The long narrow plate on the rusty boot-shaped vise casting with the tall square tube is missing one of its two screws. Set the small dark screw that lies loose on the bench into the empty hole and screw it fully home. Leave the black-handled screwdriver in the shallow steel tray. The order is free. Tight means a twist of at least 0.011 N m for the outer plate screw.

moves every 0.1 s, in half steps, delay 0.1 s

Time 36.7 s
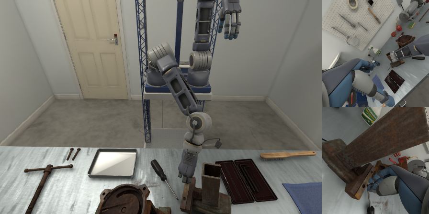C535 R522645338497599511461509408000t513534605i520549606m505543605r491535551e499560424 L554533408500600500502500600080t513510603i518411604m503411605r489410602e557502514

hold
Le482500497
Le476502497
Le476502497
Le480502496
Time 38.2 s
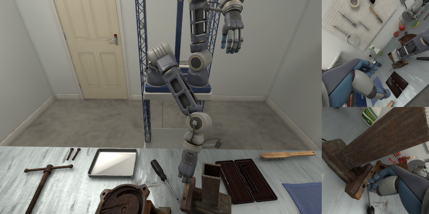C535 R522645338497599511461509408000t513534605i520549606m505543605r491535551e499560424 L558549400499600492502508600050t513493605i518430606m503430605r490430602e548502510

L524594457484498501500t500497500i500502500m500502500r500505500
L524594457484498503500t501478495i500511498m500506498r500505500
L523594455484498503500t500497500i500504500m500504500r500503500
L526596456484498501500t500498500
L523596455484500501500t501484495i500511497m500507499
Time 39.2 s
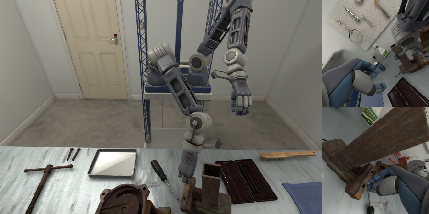C535 R522645338497599511461509408000t513534605i520549606m505543605r491535551e499560424 L570601374496593465499535594029t513482605i518440605m503440605r490439602e594514474

L503596453484498501500
L495596453484498501500
L487596454482498502500
L479594454484500503500e544620414
L474586458486500502500
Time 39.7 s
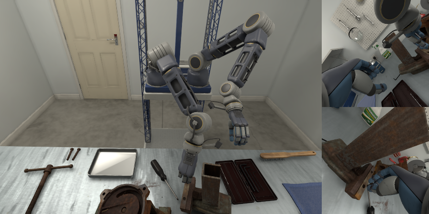C535 R522645338497599511461509408000t513534605i520549606m505543605r491535551e499560424 L568627360494587451497549587030t513482605i518439605m503440605r490439602e610542450

L473578462486498502500
L474562473488498502500
L481544481492500501500
L488524489496500499500
L494510494
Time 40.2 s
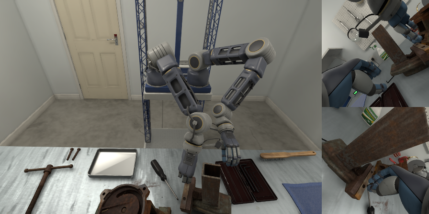C535 R522645338497599511461509408000t513534605i520549606m505543605r491535551e499560424 L562642353494583444496556583030t513482605i518439605m503440605r490439602e610560438

L497502499
hold
L501498502498500501500
hold
hold
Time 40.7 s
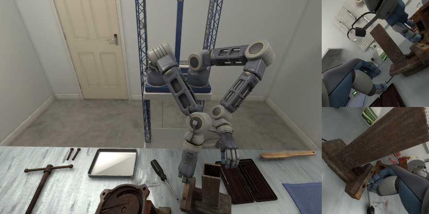C535 R522645338497599511461509408000t513534605i520549606m505543605r491535551e499560424 L562642352494582443496557582030t513482605i518439605m503440605r490439602e610561437

hold
L499498503
hold
L497496505
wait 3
R501502504494500502500
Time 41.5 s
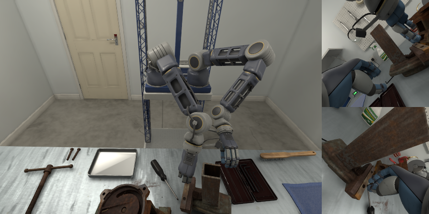C535 R522645338497599511461509408000t513534605i520549606m505543605r491535551e499560424 L562642352494582443496557582030t513482605i518439605m503440605r490439602e610561437

R502506506488500502500
R502508508486500502500 L501498502
R502506508486500502500
R502504508490500501500
R501500504494500500500
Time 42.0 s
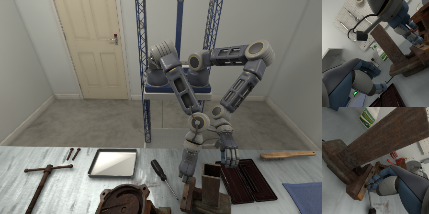C535 R523647339495600501461499408000t513534605i520549606m505543605r491535551e502556426 L562642352494582443496557582030t513482605i518439605m503440605r490439602e610561437

R501498502
R501498504498500501500
R499500504498500501500
R499500503498500501500
R499500503498500501500
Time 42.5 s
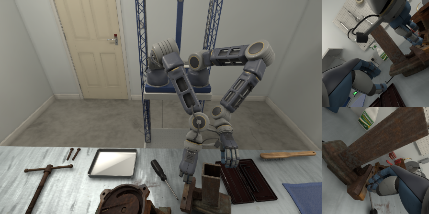C535 R523647339495600499461497408000t513534605i520549606m505543605r491535551e503556426 L562642352494582443496557582030t513482605i518439605m503440605r490439602e610561437

hold
R501498502496500499500
hold
hold
R499498504
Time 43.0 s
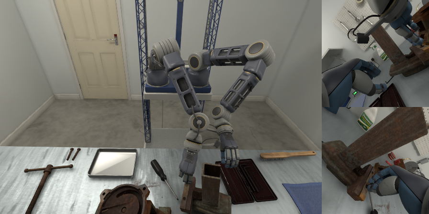C535 R523648339495600496461495408000t513534605i520549606m505543605r491535551e504555426 L562642352494582443496557582030t513482605i518439605m503440605r490439602e610561437

hold
hold
R499504503501500497500
R497508505500498494500
R497508505
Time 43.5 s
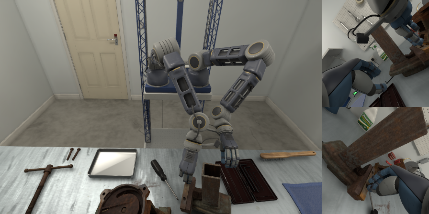C535 R523648340497600497461496408000t513534605i520549606m505543605r491535551e503555426 L562642352494582443496557582030t513482605i518439605m503440605r490439602e610561437

R499504503
R501504502
R501504502
hold
R503500501
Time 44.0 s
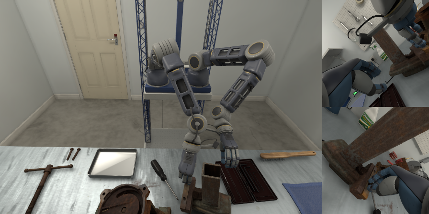C535 R523650340498600496462496408000t513534605i520549606m505543605r491535551e504556426 L562642352494582443496557582030t513482605i518439605m503440605r490439602e610561437

hold
R504500501
R503500501498502494500e487504498
R499500503496502489500e485500499
R493502504494502483500
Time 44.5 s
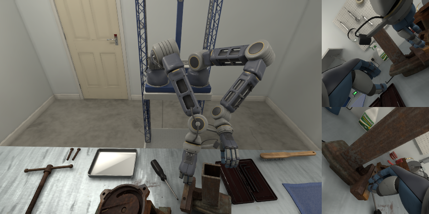C535 R524650340501600496461496408000t512534605i520549606m505543605r491535551e502556426 L562642352494582443496557582030t513482605i518439605m503440605r490439602e610561437

R493502504491502480500
R493502504491502480500
R494502506493502484500
R496502506494502489500
R497502503499500496500
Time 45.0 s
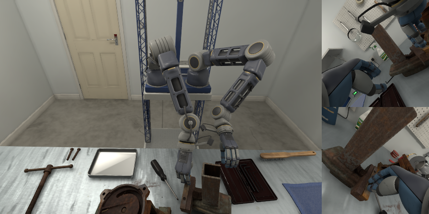C535 R523650340516598489459496409000t513534605i521549606m505543605r491535551e500552427 L562642352494582443496557582030t513482605i518439605m503440605r490439602e610561437

hold
hold
Rt501504499i499495498
Rt500501500i500498500
Rt500499500i500501500m500501500
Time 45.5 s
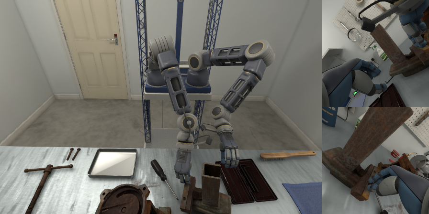C535 R523650340517598489459497409000t513534605i521549606m505543605r491535551e500553427 L562642352494582443496557582030t513482605i518439605m503440605r490439602e610561437

Rt500497500i499503500m500504500
Rt500494500i499505499m500506500
Rt499492500i499505499m500510500r500499502
Rt499491500i499503499m500509501r500499503
Rt498491500i500499499m500504500r500499503
